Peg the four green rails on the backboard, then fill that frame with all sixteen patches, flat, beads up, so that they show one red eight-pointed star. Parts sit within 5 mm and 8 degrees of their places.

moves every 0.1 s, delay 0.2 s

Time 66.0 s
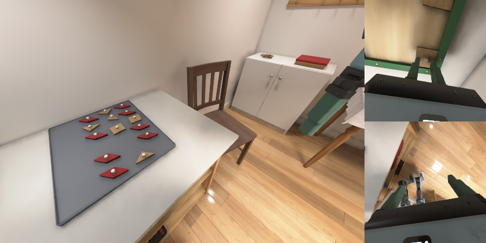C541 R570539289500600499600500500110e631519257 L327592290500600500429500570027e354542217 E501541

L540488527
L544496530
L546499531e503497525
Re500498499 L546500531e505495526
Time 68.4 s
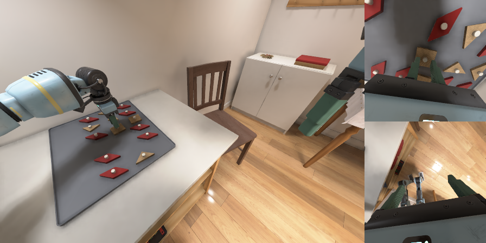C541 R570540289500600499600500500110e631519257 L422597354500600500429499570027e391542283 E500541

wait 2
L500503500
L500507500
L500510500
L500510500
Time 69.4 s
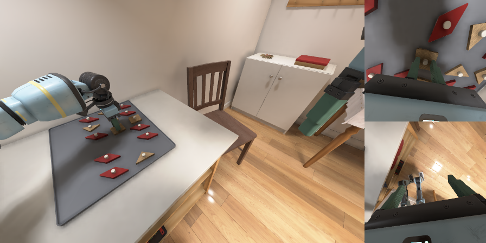C541 R570540289500600499600500500110e631519257 L422601354500600500429499570027e392544283 E500541

L500500500500500500473
hold
hold
hold
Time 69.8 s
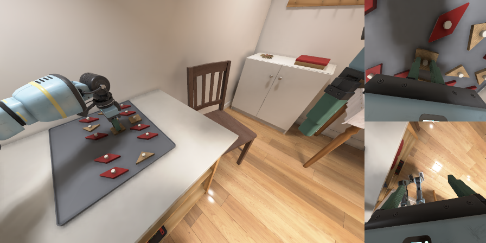C541 R570540289500600499600500500110e631519257 L422601354500600500429499570011e391544283 E500541

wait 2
L500495500
L498489498
L493479492
L486471484
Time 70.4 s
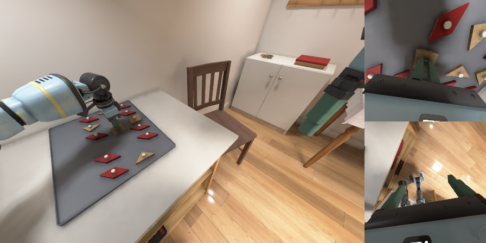C541 R570540289500600499600500500110e631519257 L422599354500600500429499570011e391543283 E501541

L477471473
L469477464e463488467
L464487458
L464496456499499500500
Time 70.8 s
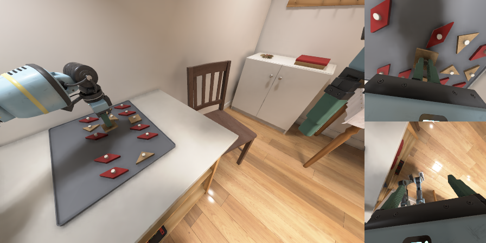C541 R570540289500600499600500500110e630519257 L414589345500600501429499570011e379538273 E500541

L463500456
L463501457
L463501457
L463500457
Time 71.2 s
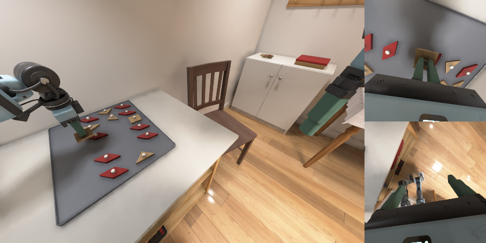C541 R570539289500600499600500500110e631519257 L399586327499600501428499570011e365539254 E500541

L462500456499499500500
L463500456
L463500457
L463500457
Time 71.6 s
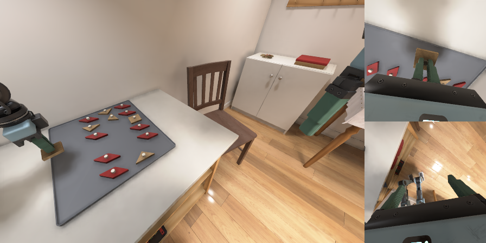C541 R570540289500600499600500500110e631519257 L381587305500600500428500569011e356541233 E500541

L463501457500499500500
L463500456
L463500457e501505452
L463500457e504507455
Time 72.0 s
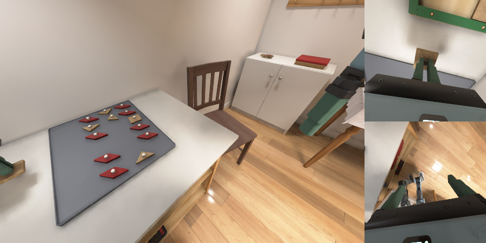C541 R570540289500600499600500500110e631519257 L367587289500600501427499568011e354543211 E500541

L463500457e506507457
L463500457500499500500e508507461
L463501457
L463501457
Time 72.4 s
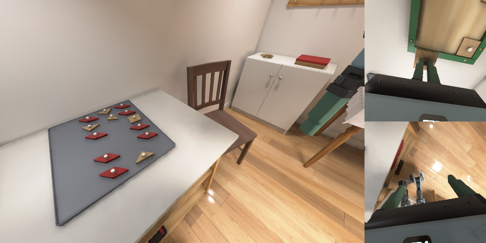C541 R570540289500600499600500500110e631519257 L352587270500600501427500568011e357546192 E500541

L465502459e511493470
L467504462
L472508467
L477513473
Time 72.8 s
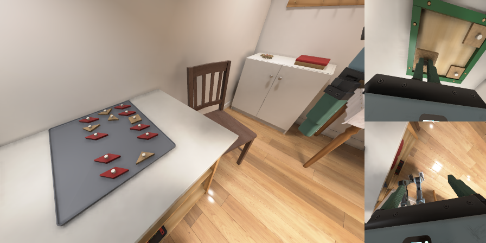C541 R570540289500600499600500500110e631519257 L336588252500600500427500568011e362545179 E501541

L484513482500499500500
L489510488
L495506494
L498503497
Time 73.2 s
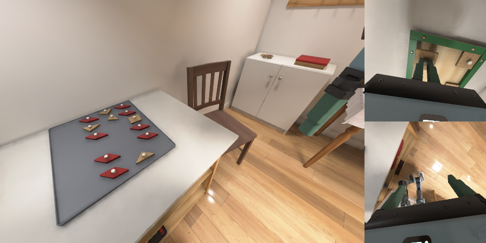C541 R570540289500600499600500500110e631519257 L327592241500600501426500567011e364544174 E501541

hold
hold
L500500501
hold
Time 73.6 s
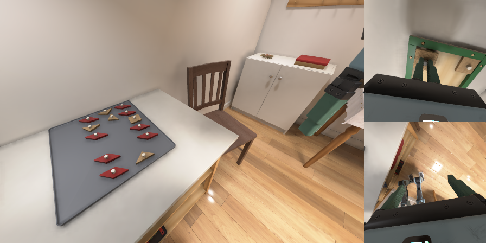C541 R570540289500600499600500500110e631519257 L326594240500600500426500567011e364545173 E500541

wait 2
L500501500
L500503500e500504500
L500505500
L500506501
L500506500
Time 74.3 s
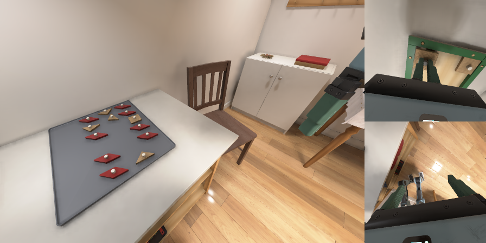C541 R570540289500600499600500500110e631519257 L326595240500600500426500567011e364545173 E500541

L500506500
L500506500
L500505500
L500505498
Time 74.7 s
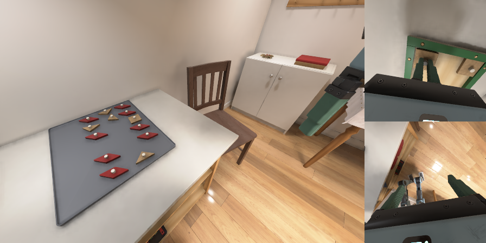C541 R570540289500600499600500500110e631519257 L326598240500600500426500567011e364546173 E500541

L501504497
L501503498
hold
hold
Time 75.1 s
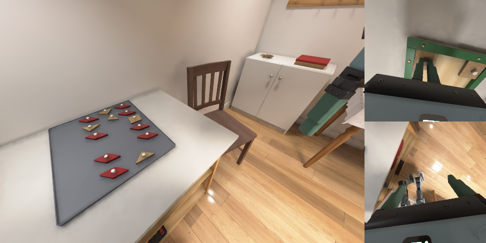C541 R570540289500600499600500500110e630519257 L327599240500600500426500567011e365546173 E500541

L500501500500500500516
hold
hold
hold
L500498500
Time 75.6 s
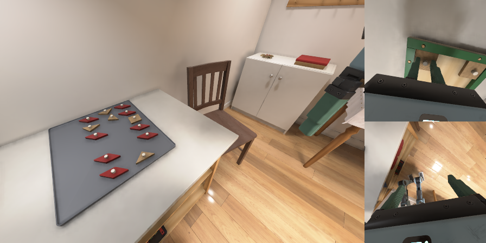C541 R570540289500600499600500500110e631519257 L327599240500600500426500567027e365546173 E500541

L500494500
L502487504
L506477511e496498507
L512474522e492498515
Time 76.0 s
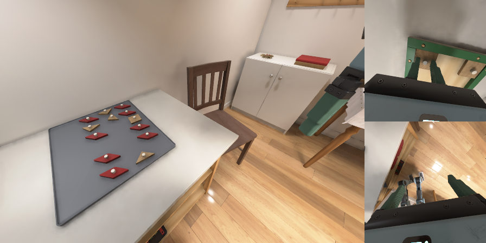C541 R570540289500600499600500500110e631519257 L327595241500600500426500567027e365545173 E500541

L519480535e489498523
L524489544e487498530
L527496548e486498536
L527499548e488496536
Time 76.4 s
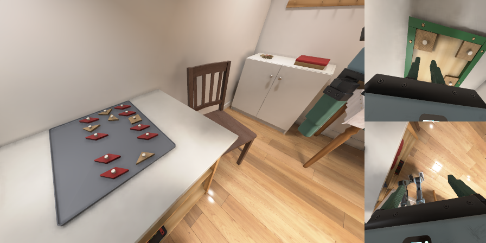C541 R570540289500600499600500500110e630519257 L334588254500600500426500567027e360544182 E500541

L526500548e489497539
L526500548e491499541
L527499549e493497544
L527501548e495498546
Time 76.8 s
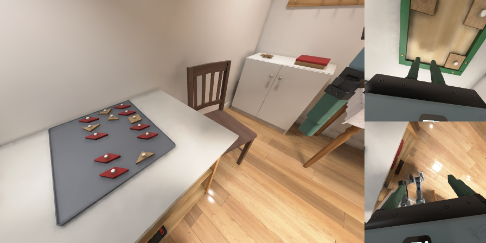C541 R570540289500600499600500500110e631519257 L345588275500600500426500567027e355543199 E500541

L526500548
L526500549
L527500548
L527500549
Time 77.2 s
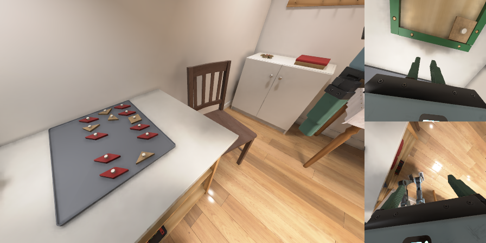C541 R570540289500600499600500500110e631519257 L357588296500600500426500567027e354542219 E500541

L526500549
L527500548e514497550
L527499547e517495547
L527499549
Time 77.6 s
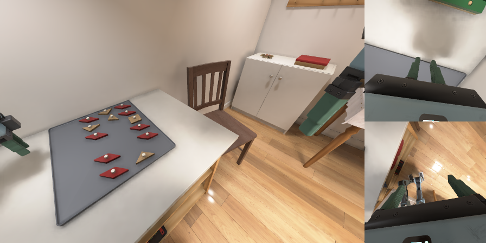C541 R570540289500600499600500500110e631519257 L368588317500600500426500567027e358542241 E500541

L526500549500500501500
L526503547
L525507544
L521512540
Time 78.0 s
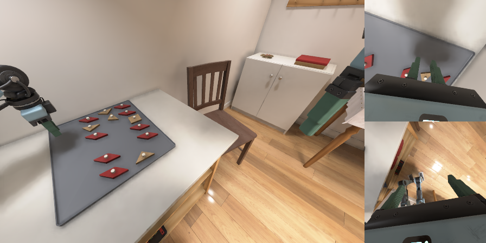C541 R570539289500600499600500500110e630519257 L379588338499600500426500567027e369540262 E500541

L518516534
L514516525
L509513517
L504509510
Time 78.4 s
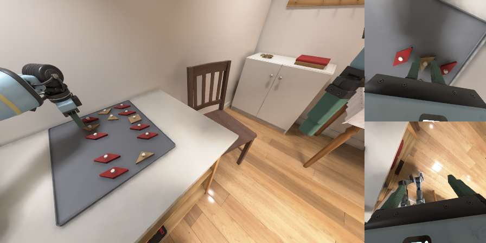C541 R570540289500600499600500500110e630519257 L387594352499600500426500567027e382542276 E500541

L502504505
hold
hold
L499500500
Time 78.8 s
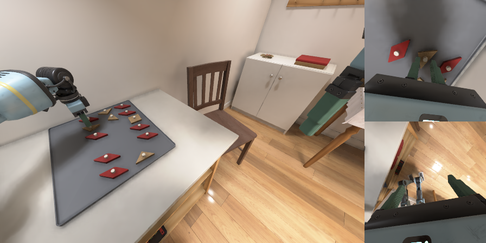C541 R570539289500600499600500500110e630519257 L389596355499600500426499567027e385543278 E500541

hold
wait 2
L500503499
L499506499
L499508500
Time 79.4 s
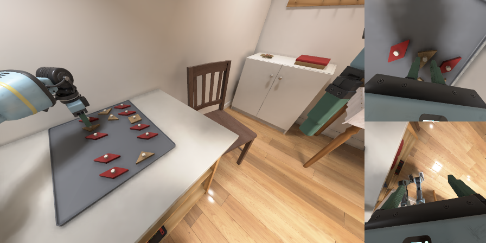C541 R570540289500600499600500500110e630519257 L389597355499600500426499567027e384544278 E500541

L500508500
L500506500
L500504500
hold
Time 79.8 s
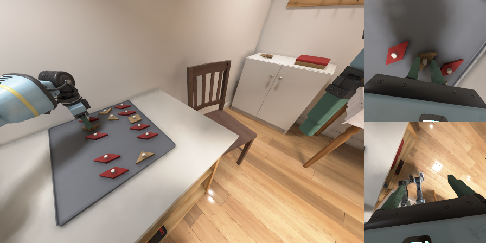C541 R570540289500600499600500500110e630519257 L388600355499600500426499567027e384545278 E500541

hold
L500500500500500500473
hold
hold
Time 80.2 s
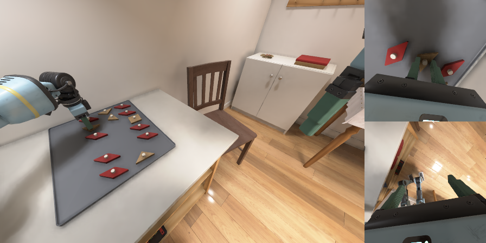C541 R570539289500600499600500500110e630519257 L388600355499600500426499567013e384545278 E500541

hold
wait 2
L500495500
L498489499
L493479493500499500500
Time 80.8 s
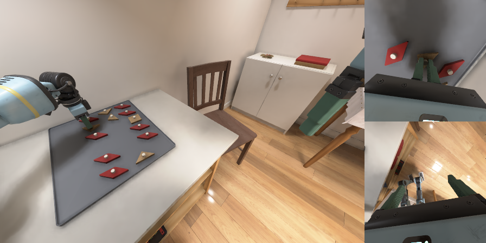C541 R570539289500600499600500500110e631519257 L388599355499600500426499567011e384545278 E501541

L485471485500497500500
L475471475500496499500
L467477467500495499500
L462488462499494500500e469493463
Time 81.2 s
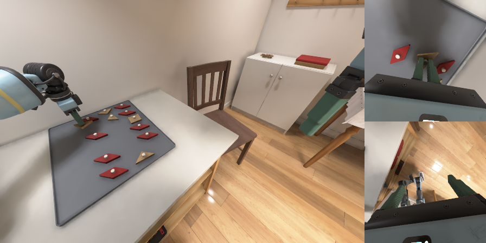C541 R570540289500600499600500500110e630519257 L380588347499600501423499564011e378541272 E500541

L460496460499493500500
L460499461499493500500
L460500461500494500500
L460500461500494500500
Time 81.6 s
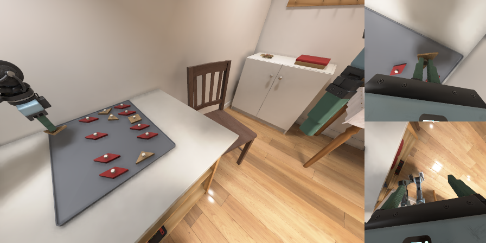C541 R570539289500600499600500500110e631519257 L363585330499600500417499556011e365539255 E500541

L460500460500493500500
L460500460499493500500
L460501460499494500500
L460500461500494500500
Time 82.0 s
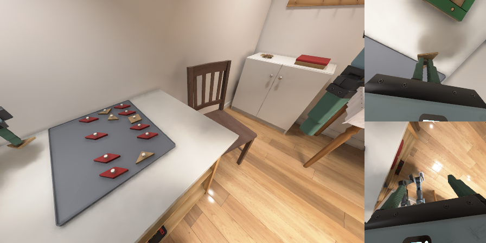C541 R570539289500600499600500500110e631519257 L346585312499600500412500547011e358541239 E500541

L460500461500493500500
L460500460500493500500
L460501461500494500500
L461502462500494501500
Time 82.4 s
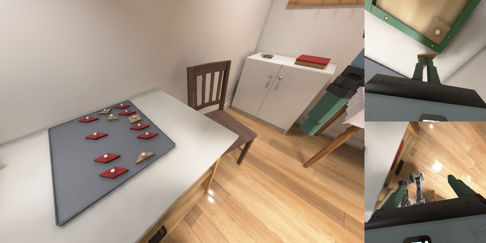C541 R570539289500600499600500500110e630519257 L329586295500600500408500539011e355542225 E500541

L464505465500494501500
L469510470500495500500
L475513476500496500500
L482513483499497501500
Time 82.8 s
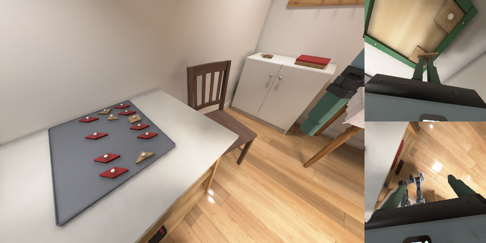C541 R570539289500600499600500500110e630519257 L316588282499600500405499532011e354542216 E500541

L489510489
L494506494500499500500
hold
hold
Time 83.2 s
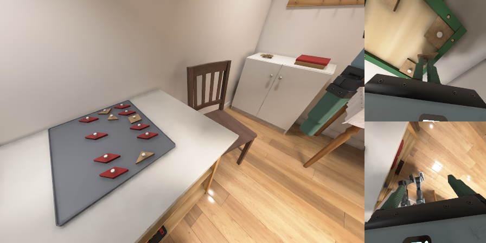C541 R570539289500600499600500500110e630519257 L310592276499600499404499529011e354542213 E500541

hold
hold
L500502500
L500504500
L500505500
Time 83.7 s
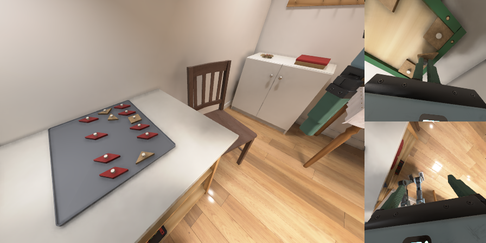C541 R570539289500600499600500500110e630519257 L310593276499600500404499529011e354542213 E500541

L500506500500499500500
L500506500
L500506500
L500505500
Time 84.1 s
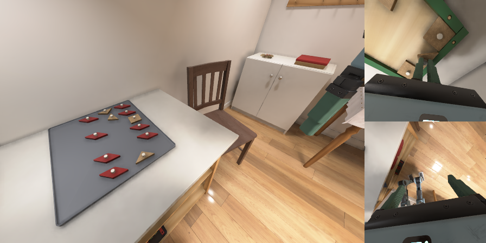C541 R570539289500600499600500500110e630519257 L310595276499600500404499528011e354542213 E500541

L499505501
L499505502
L499505502
hold
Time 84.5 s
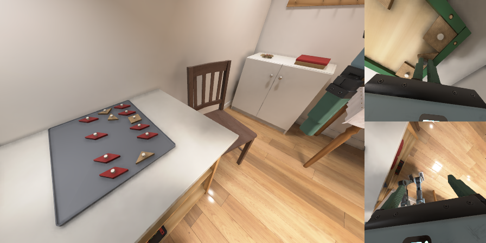C541 R570539289500600499600500500110e630519257 L310597277499600500404499528011e354543213 E500541

L500501500
hold
hold
L500501500500500500516
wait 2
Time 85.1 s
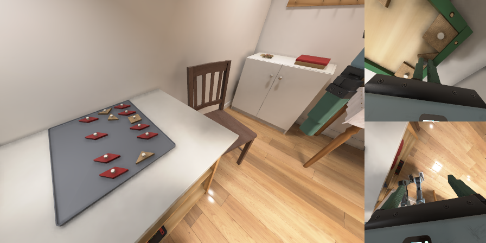C541 R570539289500600499600500500110e630519257 L310598277499600500404499528011e354543214 E501541

L500500500
L500498500
L500493500
L504486501
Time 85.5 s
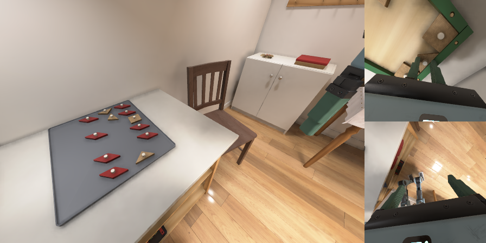C541 R570539289500600499600500500110e630519257 L310598277499600500404499528027e354543214 E500541

L513477503500499500500
L526475506
L540482510500498500500
L549491512500496500500
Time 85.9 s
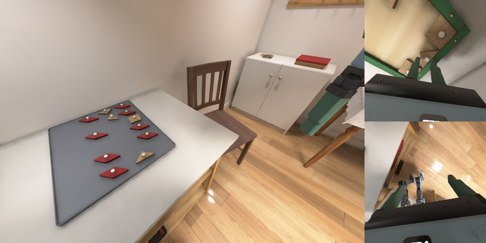C541 R570539289500600499600500500110e630519257 L316590279499600500404499527027e354542212 E501541

L553498513500496499500
Re500500501 L555500513500497499500e500503500
L555500513500497499500
L555500514500496499500
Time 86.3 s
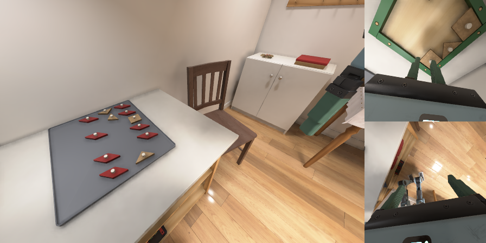C541 R570539289500600499600500500110e630519257 L335587283499600500403499523027e354542209 E500541

L555502513499496499500
L555500514500496500500
L555500514500496500500
L554500514500497499500
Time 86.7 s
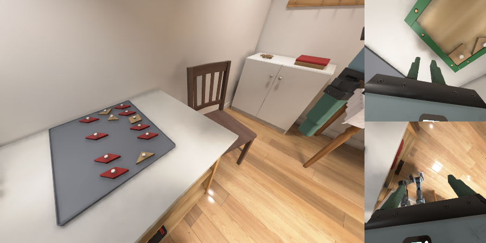C541 R570540289500600499600500500110e631519257 L358588289499600500402499517027e354542214 E500541

L554500514500497499500
L555500513500496499500
L555500513500496500500
Re500500500 L555500514500496500500e508496538
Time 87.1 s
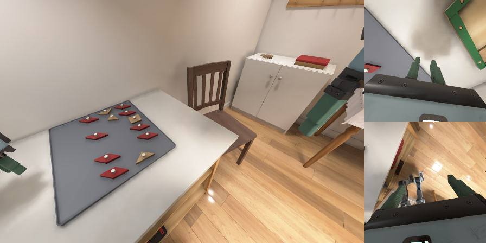C541 R570540289500600499600500500110e631519257 L382588296499600500401499512027e355542226 E501541

L554500514500497499500
L554500513500497499500
L554501513500496500500
L554500514500496500500e521495544
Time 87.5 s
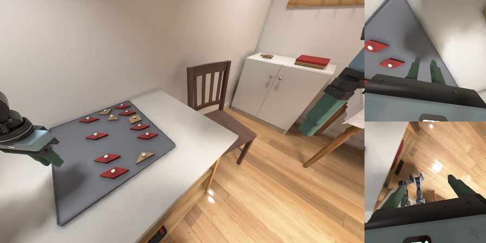C541 R570540289500600499600500500110e630519257 L405588302499600500400499507027e359541243 E500541

L555499514500496499500
L554499513500496499500
L554501513500497500500
L553503513501497500500
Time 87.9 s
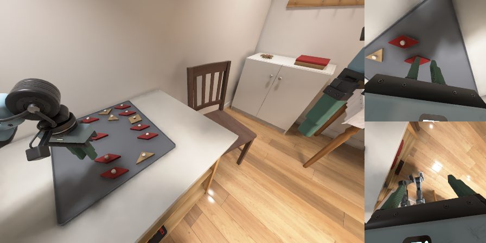C541 R570540289500600499600500500110e631520257 L429588308499600500400499501027e370540263 E500541

L551506513501497500500e535497535
L546511511500497499500
L539515510500497499500
L529516507
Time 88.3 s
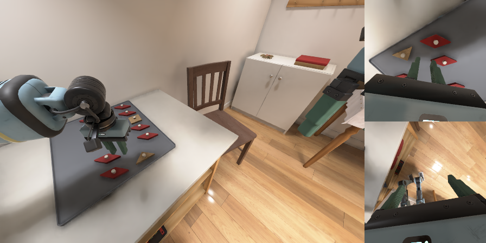C541 R570540289500600499600500500110e630519257 L453591314499600500400499496027e385539279 E501541

L519513505501499500500
L511509503
L505505502
hold
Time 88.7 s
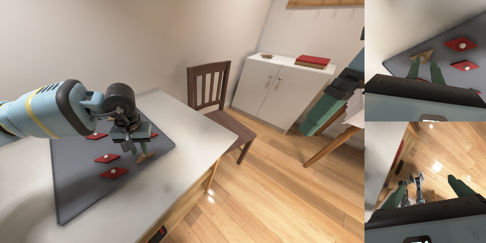C541 R570540289500600499600500500110e630519257 L463596316499600501400499494027e393542284 E500541

hold
hold
hold
L500503500
L500506500
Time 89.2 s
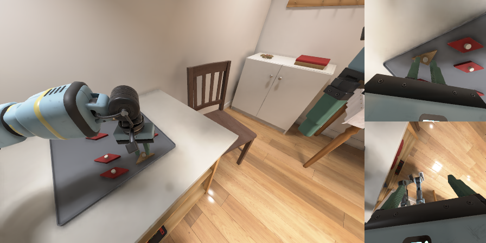C541 R570540289500600499600500500110e631519257 L463597317499600501400499494027e393542284 E500541

L500508500
L500508500
L500506500
L500504500
